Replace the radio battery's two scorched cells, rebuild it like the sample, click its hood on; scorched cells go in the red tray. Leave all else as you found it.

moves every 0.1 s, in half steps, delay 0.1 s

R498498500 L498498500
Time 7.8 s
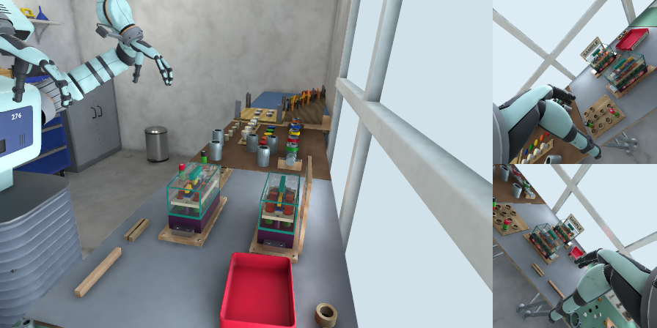C521 R401527385500600500600500491081t513490603i520589604m505590605e349508322 L427526465500600500400500508081t513510603i520411604m505410605e384510534

hold
Li501500500
Lm501500500
Li502500500m502500500
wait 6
Ri501500500
Rm501500500
Ri502500500m502500500
hold
hold
hold
hold
hold
B504500498
B515499494
B530498489
B542497484
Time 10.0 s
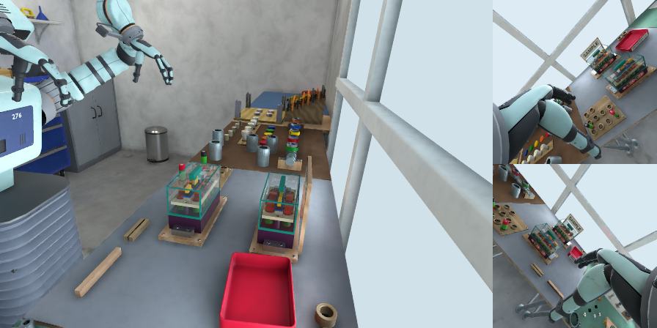C521 R403526383501600500600499490081t513490603i520589604m505590605e353508321 L430525463501600500400501510081t513510603i520411604m505411605e393510531

B549497481
B551497481
R494494501 B547497482
L484490503 B538497485
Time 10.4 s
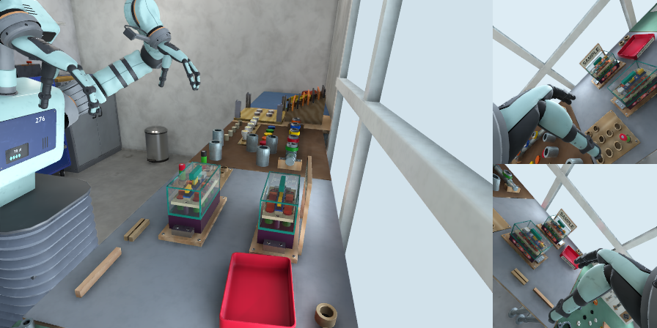C521 R424528373499600500599501485081t513490603i520589604m505590605e367508314 L455527452499600500401499515081t513510603i520411604m505410605e419510522

B526498490
B512499495
hold
hold
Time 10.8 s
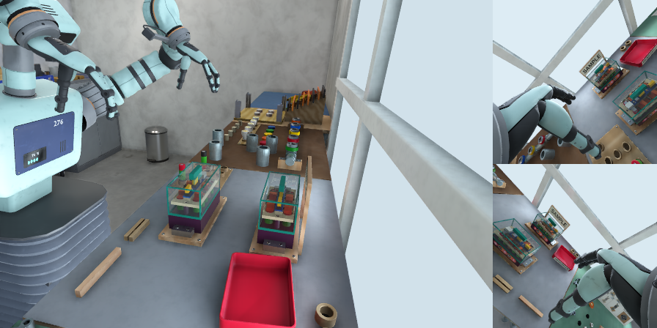C521 R431527368500600500598500482081t513490603i520589604m505590605e371508312 L464526446499600500402499518081t513510603i520411604m505410605e427509519

hold
hold
hold
hold
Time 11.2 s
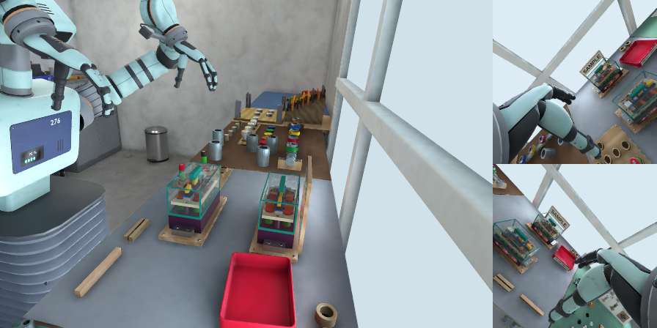C521 R429527369500600500598500482081t513490603i520589604m505590605e371508312 L462526447500600500402500518081t513510603i520411604m505410605e427510519

hold
hold
L497510488t500496501i500508501m500505500
L503526470t500490501i500513501m500511500
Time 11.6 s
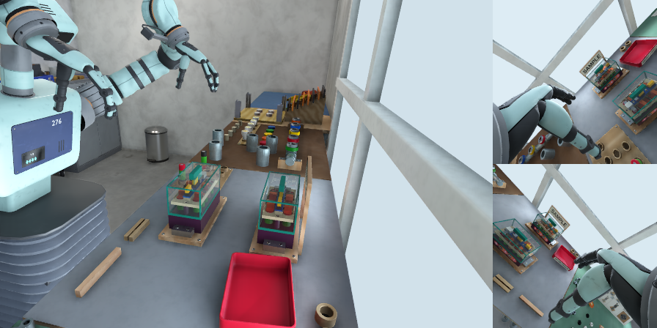C521 R430527369500600500598500482081t513490603i520589604m505590605e371508312 L463526447500600500402500518081t513510603i520411604m505410605e427510519

L504536458t500489501i500514501m500512500
L505540452t500487500i500511500m500512500
R498498500 L503542450t500489500i500511500m500512500
L501542452t500489500i500511500m500512500
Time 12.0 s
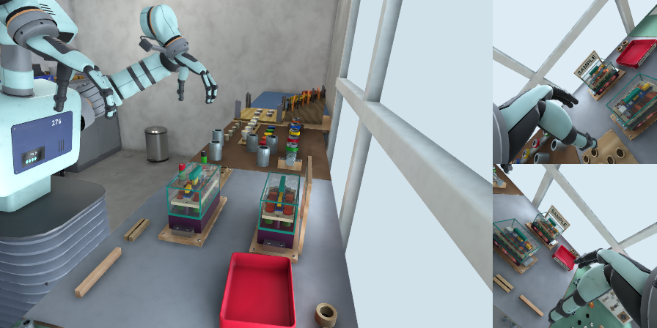C521 R430527369500600500598500482081t513490603i520589604m505590605e372508312 L464534438500600500402500518062t513499605i520426606m505423605e431512513

L503542452t500487500i500511500m500512500
L503542452t500489500i500505500m500510500
L503544452t500492500i500505500m500505500
L503542450t500497500m500504500
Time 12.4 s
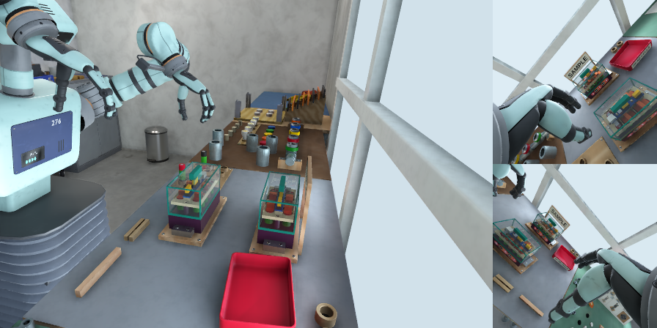C521 R430527369500600500598500482081t513490603i520589604m505590605e372508312 L465544427500600500402499518035t513485605i520438606m505437605e436515504

L505542452500502498500m500501500
L504544454t500494499i500505499m500505499
L503544460t500499500i500500499m500501500e518536461
L503544469i500499500e515538470
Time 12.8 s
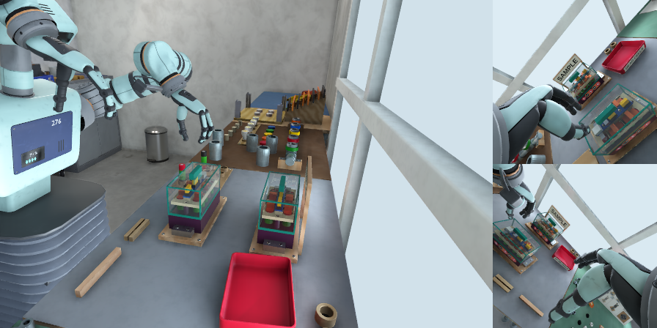C521 R430527369500600500598500482081t513490603i520589604m505590605e372508312 L467554416500600501402500518027t513481605i520442606m505441605e439520495

L501540479
L500536490m500499500
L497536497
L498532500
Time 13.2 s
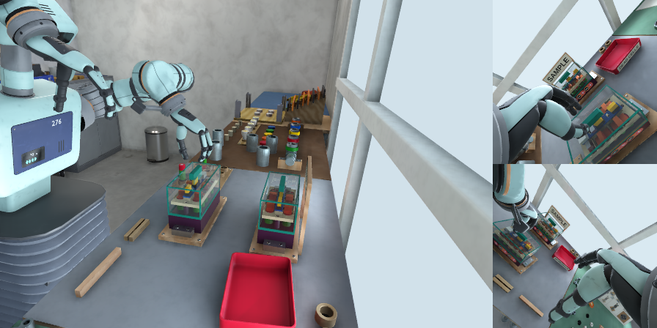C521 R430527369500600500598500482081t513490603i520589604m505590605e372508312 L468564410500600500402500518027t513480605i520441605m505441605e442526490

L498524500
L497516503
hold
L499498502
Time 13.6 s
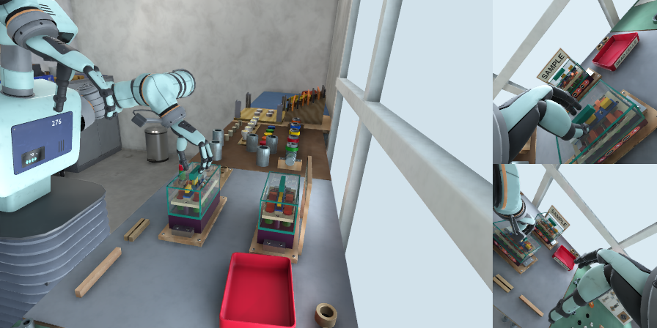C521 R430527369500600500598500482081t513490603i520589604m505590605e372508312 L467570410500600500402500519027t513480605i520441605m505441605e443529490

hold
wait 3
L497494503
hold
L497494503
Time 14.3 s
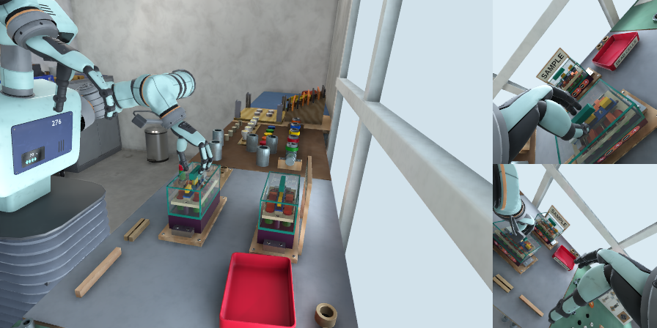C521 R430527369500600500598500482081t513490603i520589604m505590605e372508312 L467570410500600500402500518027t513480605i520441605m505441605e443529490

hold
hold
hold
L500502502t500494500i500506500m500505500
L502506501
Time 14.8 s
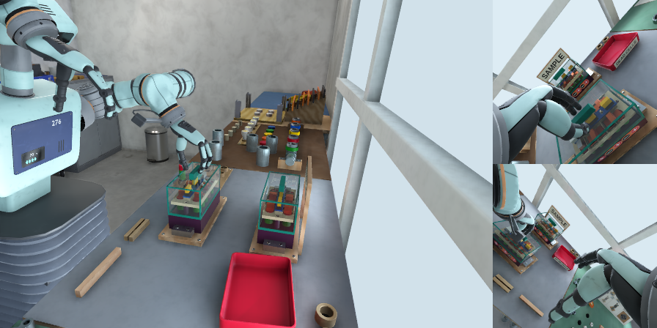C521 R430527369500600500598500482081t513490603i520589604m505590605e372508312 L467569410500600500402500518027t513480605i520441605m505441605e443529490

L503508503t500494500i500506500m500505500
L503508503t500495500i500506500m500505500
L500504502t500495500i500506500m500505500
Lt500495500i500506500m500505500
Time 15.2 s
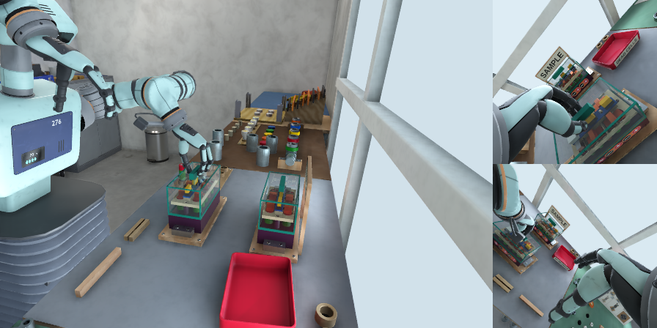C521 R430527369500600500598500482081t513490603i520589604m505590605e372508312 L468572411500600500402500518015t513474605i520447606m505447605e443531490

Lt500494500i500501500m500501500
Lt500494499i500501499
Lt500493498i499506498m500504498
Lt502482493i498513496m499510496
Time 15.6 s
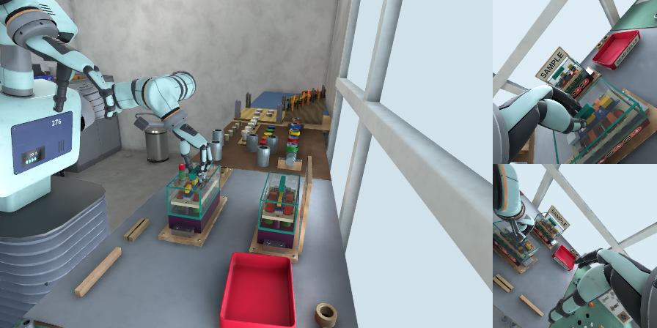C521 R430527369500600500598500482081t513490603i520589604m505590605e372508312 L468571411500600500402500518009t513471605i520449606m505449606e443531490

Lt503473486i496518493m499515492
Lt504470484i496519492m499516492
Lt504470484
L499498502i499519492
L497492503t505470484
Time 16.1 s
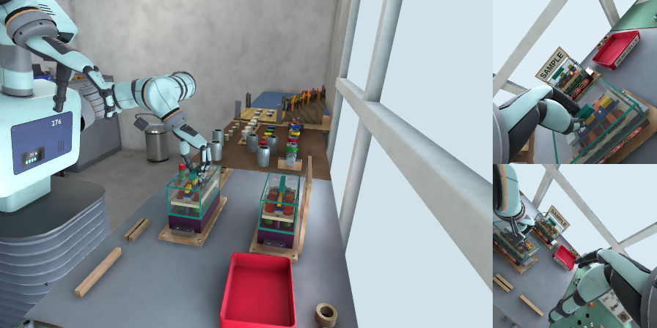C521 R430527369500600500598500482081t513490603i520589604m505590605e372508312 L469572410501600500402501518005t512469604i517451606m507451605e443531490

L497482503
L497474503
L495468503
L497462503
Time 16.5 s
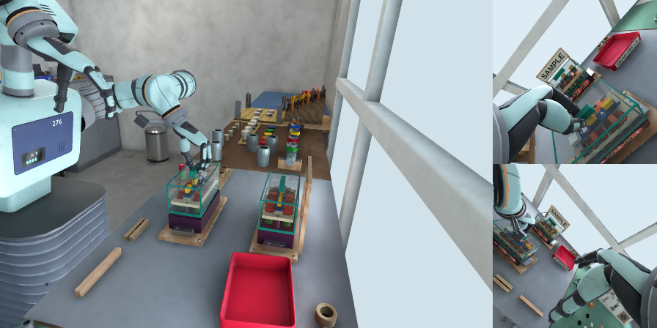C521 R430527369500600500598500482081t513490603i520589604m505590605e371508312 L469569410500600500402500518005t512470605i516452606m507452605e443529490

L499450502
L500428502
R501498504 L502410508
R507506513 L516422535
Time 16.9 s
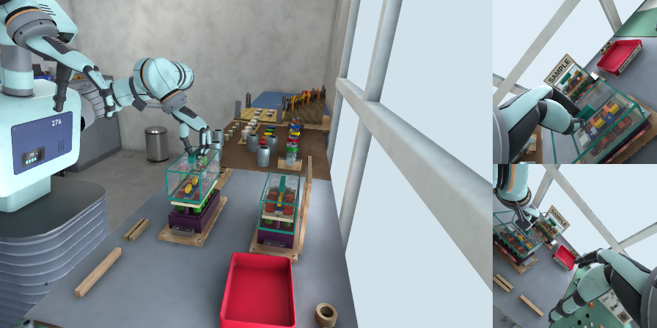C521 R430527369500600500598500482081t513490603i520589604m505590605e372508312 L469559410500600500402500518005t512470605i516452606m507452605e441523490

R519518526 L534448564
R535534543 L546480584
R548548556 L553502592
R553554561 L555510594e499542566
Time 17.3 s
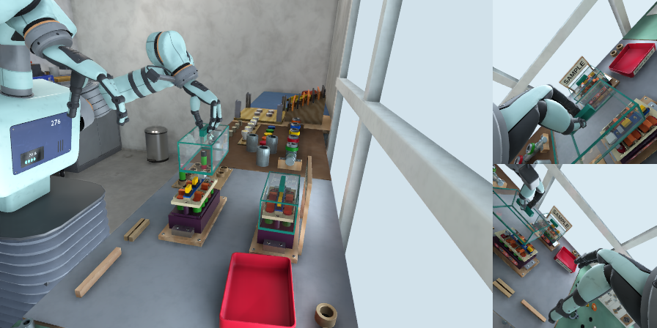C521 R434532374500600500598500482081t513490603i520589604m505590605e378508315 L475547422500600500402500518005t512470605i516452606m507452605e439520499

R553554561 L553512592
R553554561 L550512591500498500500
R553556561 L547518588
R554556563 L543536580
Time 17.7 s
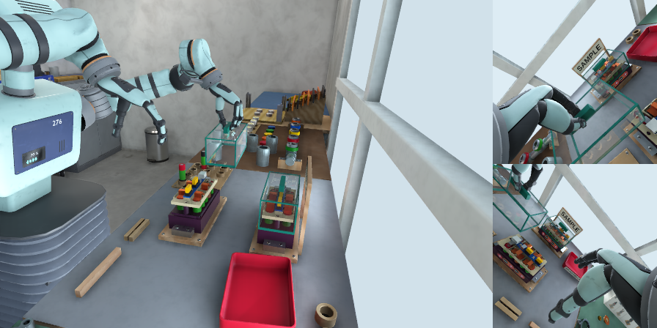C521 R448546389499600500598501482081t513490603i520589604m505590605e397512326 L489551445500600499402500518005t512470605i516452606m507452605e436529517

R556556563 L539556571
R557556560 L532574556
R555556559 L522582540t504468483m497515492
R544558549 L512578524
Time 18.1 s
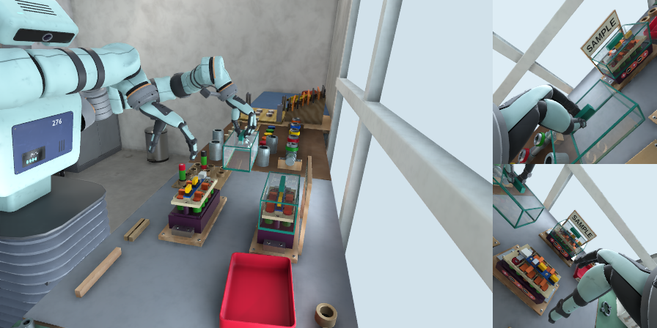C521 R460557401499600500598501482081t513490603i520589604m505590605e407516336 L497563458500600500402500518005t512470605i516452606m507452605e435536524

R531558536 L505568513
R517558519 L499558504i501519491m499512493
R506558507 L496550499
R500556500e512542499 L497532497
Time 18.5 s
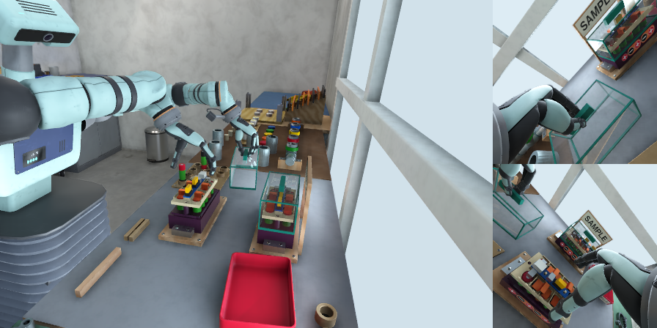C521 R468571409499600500598501482081t513490603i520589604m505590605e414524344 L499579462500600500402500518005t512470605i516452606m504453605e433545528

R498548499e510538498 L497516497i498514494m501512494
R498530499e506526499 L498504499i498512495
R498516499e504516501
R500506498e502508500 Lm500514492
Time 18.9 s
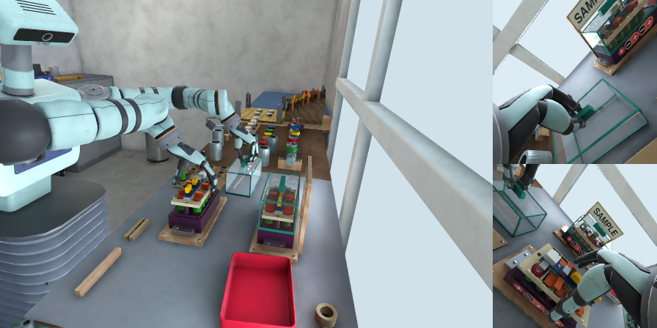C521 R468582410500600500598500482081t513490603i520589604m505590605e416531344 L499584462500600500402500518005t511470604i521452606m505451605e433547528

Re502508501
Lm498515491
Li496511495m496517490
hold
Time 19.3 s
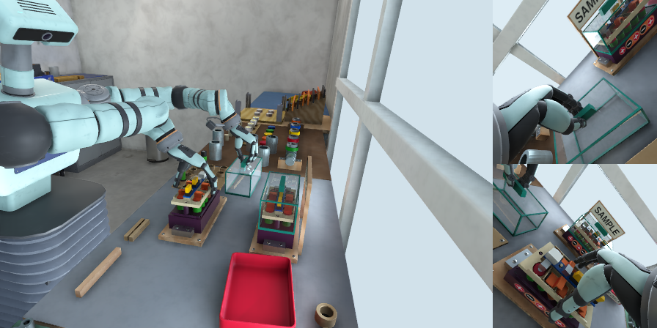C521 R468583410500600500598500482081t513490603i520589604m505590605e416531344 L499584462500600500402500518005t513470605i522453606m508452605e433547528

Lm498515492
R497494497 Lt505469483i497513495m500513493
hold
Lm497516491
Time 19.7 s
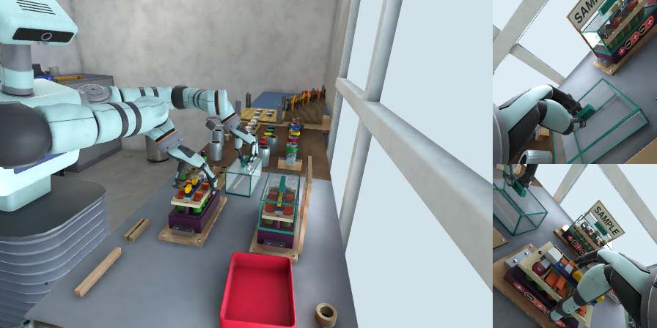C521 R468582409500600500598500482081t513490603i520589604m505590605e416531344 L499584462500600500402500518005t512470604i521452606m505451605e433547528

Lt505469483m501513493
hold
R498496499
R500498498500502498500t500504501i500492501m500495500 Lt503481493i498507498m499508497
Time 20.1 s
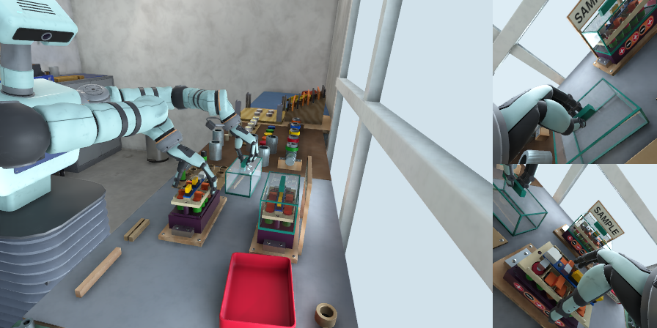C521 R468582409500600500598500482081t513490603i520589604m505590605e416531344 L499584462500600500402500518005t512470604i522452606m506451605e433547528

R501504498 L497500497t500498500i499501500m499501500
R503506497t500504501m500495500 Lt499501500i500499500m499499500
Rt500507500i500495500m500495500 Lt500501500i500498500m499499500
R498500499t500506500i500495500m500495500 L495492497t500501499i500497499m499498499
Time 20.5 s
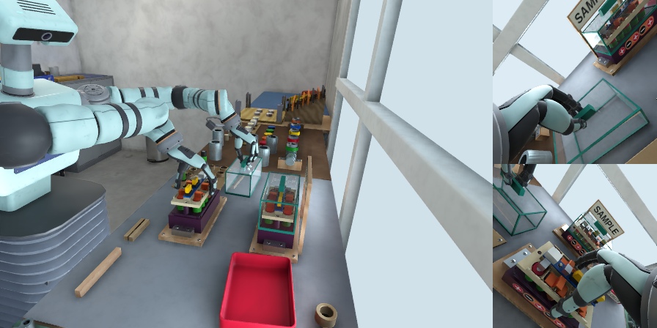C521 R468583409501600500598499481077t513493604i520581605m505585605e417531344 L499584462500600500402500518008t512472605i521452606m505450606e433547528

Rt500505500i500495500m500495500 L496474499t500502500i500497500m499497500
Rt500505500i501500500m500495500 L485458497t500508500i500491500m500492500
Rt500501500i500501500m500495500 L459450493t501509500i499491500m500492500
Rm500495500 L434456489t501506500m501495500
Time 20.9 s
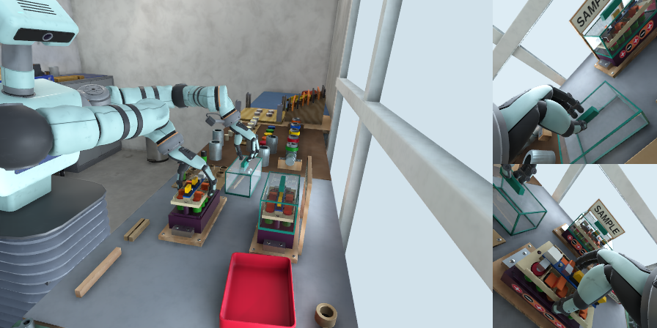C521 R469584409500600500598499481067t513499604i520578605m505579605e417532344 L498580462500600500402500518015t511474605i521448606m504446605e433545528

R498496499t500506501i500496501m500498500 L415468487i499498500
Rt500513501i500492501m500495500 L415480487
Rt500520500i499490500m500492499 L430486490
Rm500491499 L451490493
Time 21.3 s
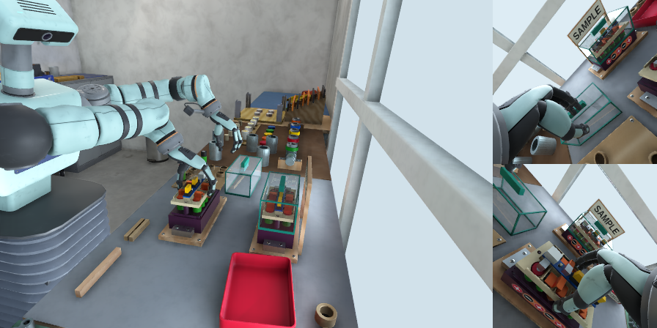C521 R468584409501600500598499481066t513500605i520578606m505578605e417532344 L482573459501600500402501518027t512480605i520441606m505441605e429539532

L470494495
R498494499 L485496495
R498486499
R498478499
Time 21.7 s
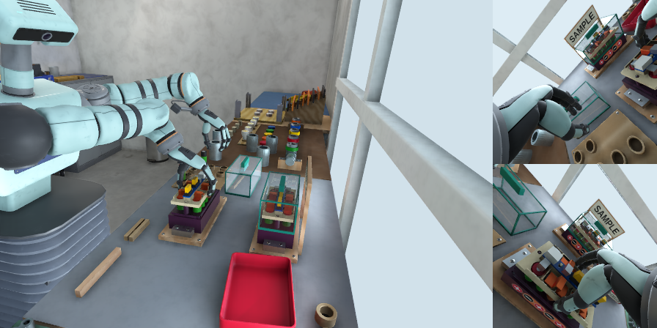C521 R468583409500600500598499481064t513501605i520578605m505578605e417532344 L475572458500600500402500518027t512480605i520442606m505441605e428537534

R498474499
R496470491
R492466475
R488472456
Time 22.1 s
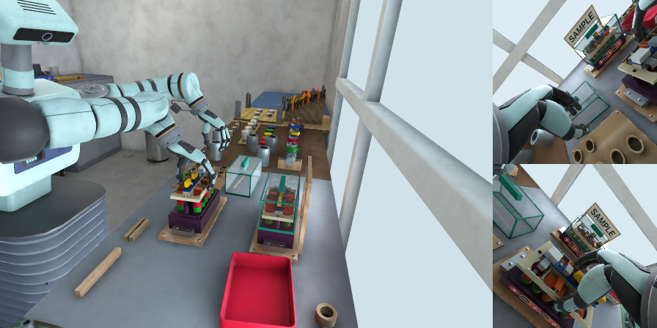C521 R468579408501600500598499481064t513501605i520578605m505578605e416529343 L475572458500600500402500518027t512480605i520442606m505441605e428537534

R484486432
R482498416
R481502412
R481502412e454516435
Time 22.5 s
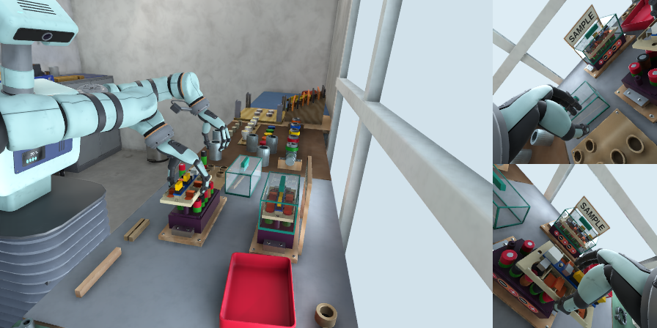C521 R465576393501600500598499481064t513501605i520578605m505578605e406527328 L475572458500600500402500518027t512480605i520442606m505441605e428537534

R482504414
R482506416
R480508416
R481518420
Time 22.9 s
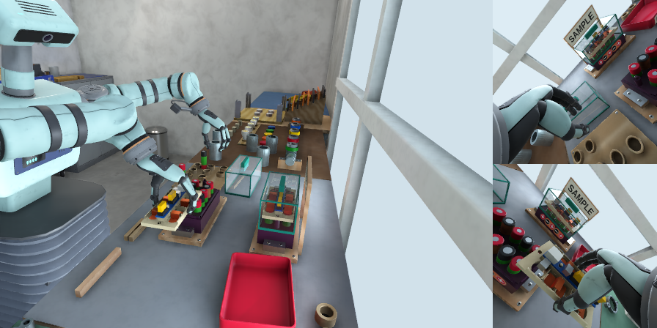C521 R462578376501600500598499481064t513501605i520578605m505578605e397530317 L475572458500600500402500518026t512480605i520442606m505441605e428537534

R483532428
R488546441
R491556453
R492556465
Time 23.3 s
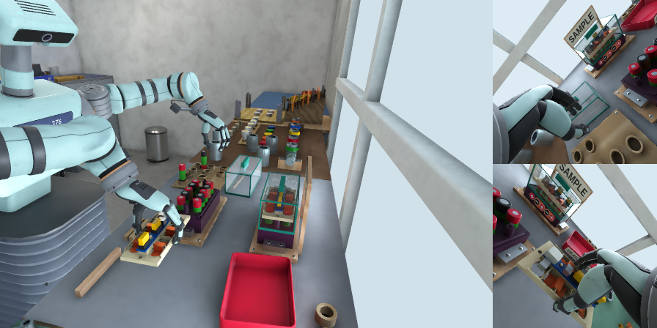C521 R459585360501600500598499482064t513501605i520578605m505578605e386534308 L475572458500600500402500518026t512480605i520442606m505441605e428537534

R493548479
R496540491
R497538497
R498532500
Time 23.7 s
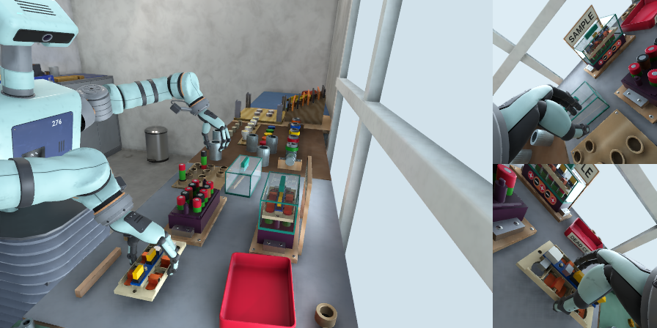C521 R458597355500600500598500481064t513501605i520578605m505578605e383539306 L475572458500600500402500518026t512480605i520442606m505441605e428537534

R498522500
R498510500
hold
hold
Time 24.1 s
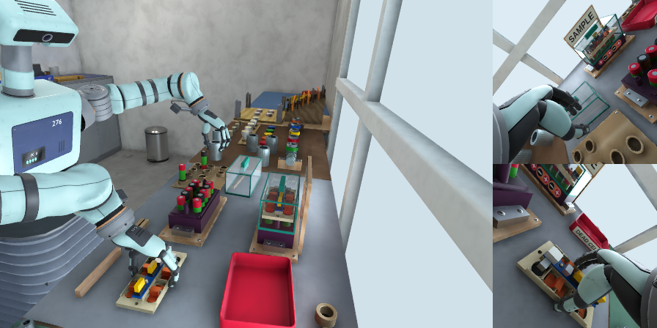C521 R458603354501600500598499481064t513501605i520578605m505578605e384542306 L475572458500600500402500518026t512480605i520442606m505441605e428537534

hold
hold
Rt501517500i500491501
R499496504
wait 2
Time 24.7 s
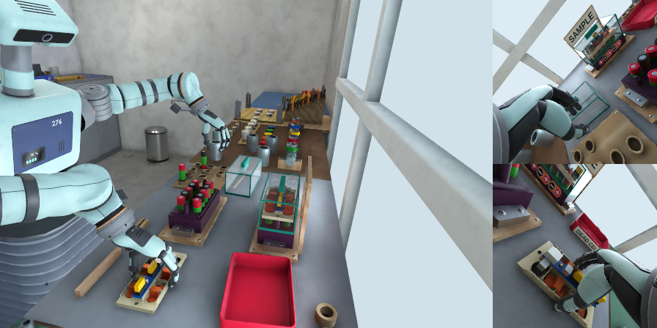C521 R458603355501600500598499481064t513501605i520578605m505578605e384542306 L475572458500600500402500518026t512480605i520442606m505441605e428537534

hold
hold
Rt501510500i500495500m500495500
R496492501t500501500i500499500m500499500
R496482501t500499500i500501500m500501500
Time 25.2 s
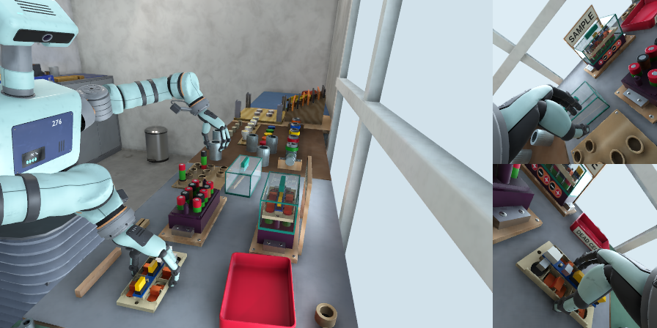C521 R458603355501600500598499481065t513500604i520578605m505578605e384542306 L475572458500600500402500518026t512480605i520442606m505441605e428537534

R498472500t500499500i500502500m500502500
R498468500t500499500i500503500m500503500
R498468500t500498500i500503500m500503500
R498478500t500493499i500505500m500508500
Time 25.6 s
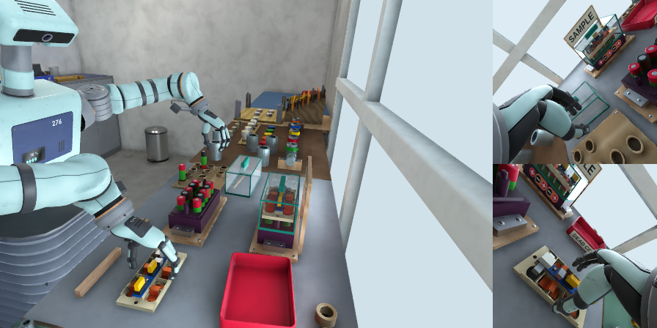C521 R458598355501600500598499481070t513498604i520580605m505580605e383539306 L475572458500600500402500518026t512480605i520442606m505441605e428537534

R498486500t500492499i500505500m500509500
R498492500i500504500
Ri500504499
Rt500499500
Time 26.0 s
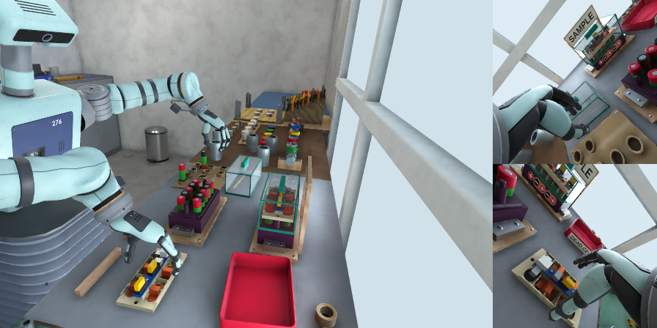C521 R458595355501600500598499481081t513490603i520587605m506589605e383538306 L475572458500600500402500518026t512480605i520442606m505441605e428537534

hold
hold
hold
hold
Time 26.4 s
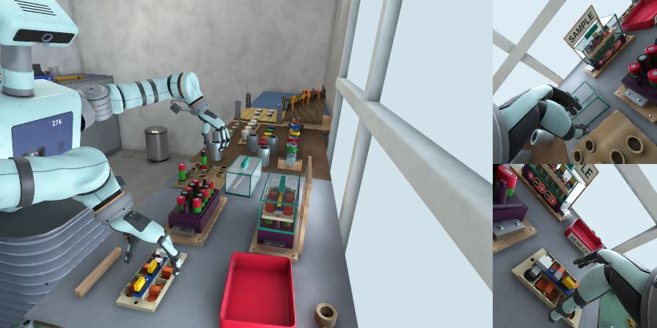C521 R458595355501600500598499481081t513490603i520587605m506590605e383538306 L475572458500600500402500518026t512480605i520442606m505441605e428537534

hold
R498494500i500501500m500499500
R498478500t500506501i500495500m500494500
R499458502t500511501i500489500m500488500
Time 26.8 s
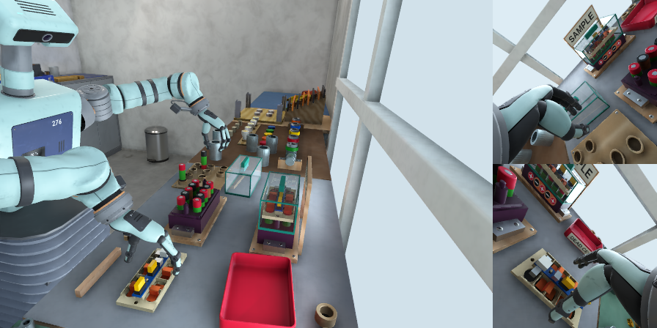C521 R458595355500600500598499481081t513490603i520587605m506589605e383538306 L475572458500600500402500518026t512480605i520442606m505441605e428537534

R499438513t500511501i500489500m500488500
R500426527t500512500i500489500m500488500
R503436547t500511500i500488500m500488500
R505452565t500511500i500489500m500488500
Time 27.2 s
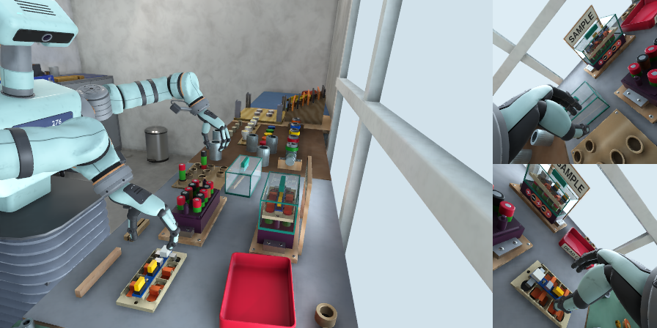C521 R458582359501600500598499481058t513504605i520573606m505575605e383533307 L475572458500600500402500518026t512480605i520442606m505441605e428537534

R505466575t500512500i500489500m500488500
R506474579t500511500i500495500m500490500
R506482579t500509500i500495500m500495500
R506488579t500503500i500497500m500496500
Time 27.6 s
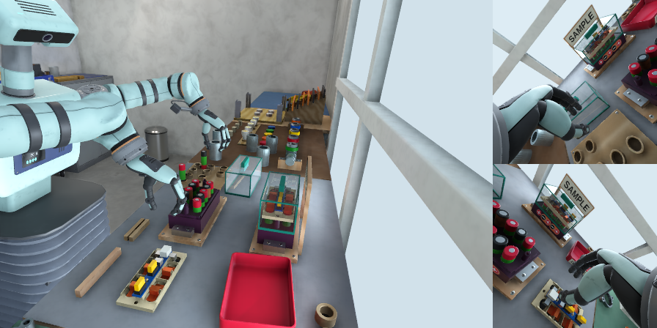C521 R460575375500600500598500481032t513517605i520561606m505561605e394529315 L475572458500600500402500518026t512480605i520442606m505441605e428537533

R504492579m500499500
R505496581t500505499i499495499m500495499
R507498581t500501500i500499500m500499500
R506498579t500501500
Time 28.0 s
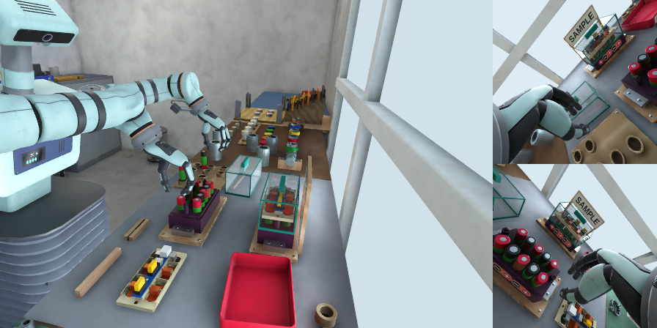C521 R462575393500600500598500481024t513521604i520557605m505557605e405527327 L475572458500600500402500518026t512480605i520442606m505441605e428537534

R506500577
R504506571i500501500m500501500
R501518549
R500524527
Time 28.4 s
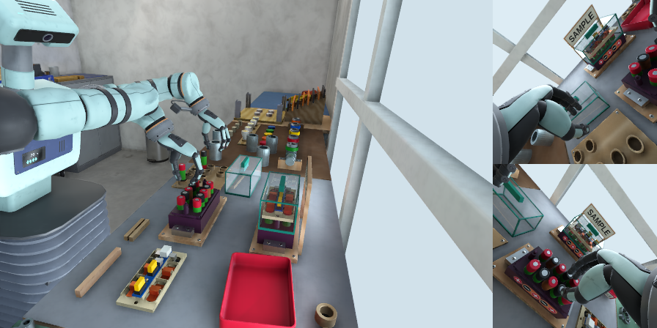C521 R463576409500600499598500481025t513521605i520558605m505558605e414526342 L475572458500600500402500518026t512480605i520442606m505441605e428537534

R500520510
R499514502
hold
hold
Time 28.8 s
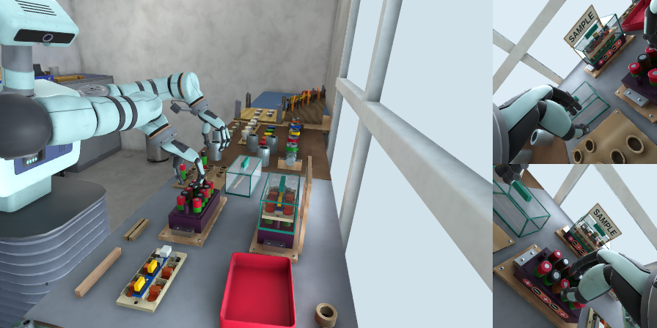C521 R464581412500600500598499481025t513521605i520558605m505558605e416528345 L475572458500600500402500518026t512480605i520442606m505441605e428537534

hold
hold
R497498497
hold
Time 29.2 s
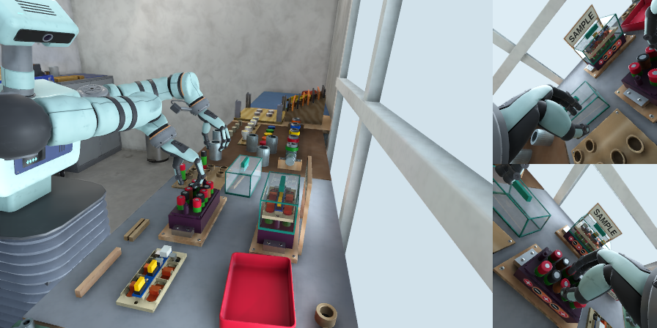C521 R464581412501600500598499481025t513521605i520558605m505558605e416528345 L475572458500600500402500518026t512480605i520442606m505441605e428537534

R497498497
hold
hold
R498496499
